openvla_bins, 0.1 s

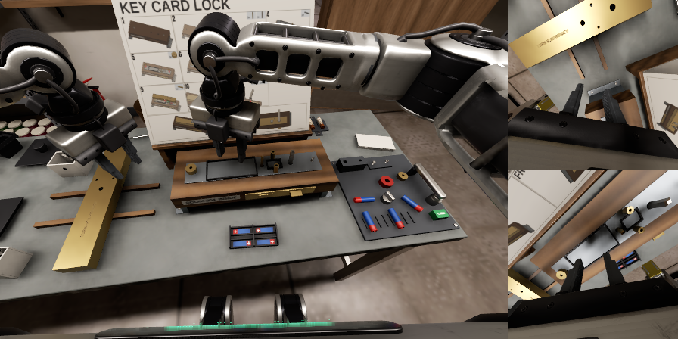R -50 -35 427, 0 60 80, 95 26 -19, 38. L -268 -8 416, 0 60 80, 48 -70 53, 36. Base. Head -1 53. Camera 468, 0 -60 -80

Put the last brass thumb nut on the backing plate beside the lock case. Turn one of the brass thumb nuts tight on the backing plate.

146 125 127 127 133 135 87 145 126 131 128 121 120 84 128 128 128 128 128
